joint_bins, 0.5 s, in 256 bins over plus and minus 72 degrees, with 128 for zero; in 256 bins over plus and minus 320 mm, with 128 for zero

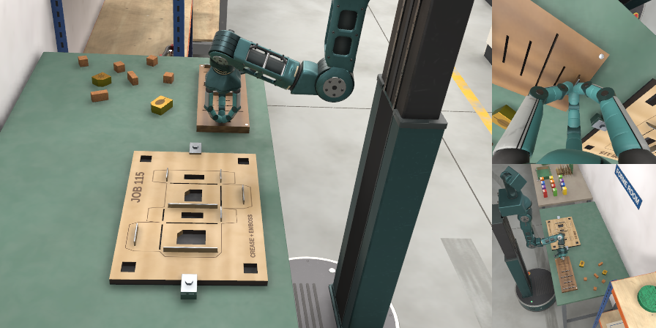R joints 8 -7 116 -40 -100 -108, 330 -104 38, -1 0 -100, 0 100 0, 0, tips 0 -10 152, 6 3 151, -5 3 151. Torso joints 806. Base. Camera 375 1215 853, -7 -80 -59, -100 4 6

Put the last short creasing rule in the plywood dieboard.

127 131 138 126 118 120 77 128 129 127 127 128 127 129 128 127 128 128 128 128
